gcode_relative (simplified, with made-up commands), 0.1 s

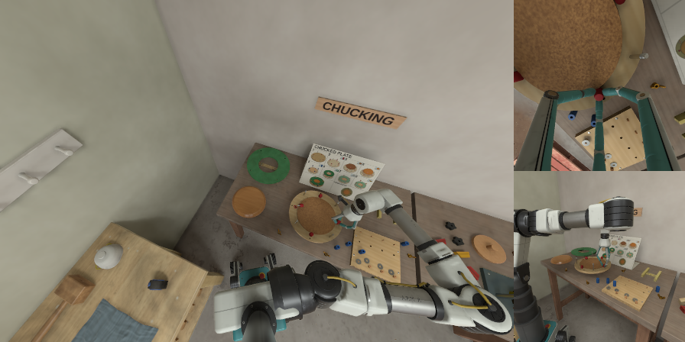R 264 -502 68, 0 0 -100, -10 -100 0, 15, tips 0 -15 198, 11 7 198, -12 7 198. Base. Head -10 58. Camera 86 -24 1005, 52 -9 -85, -17 -98 -1

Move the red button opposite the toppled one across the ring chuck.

G91 G1 X4.4 Y8.2 Z8.1 A0.0 B0.0 C0.0 S0.2
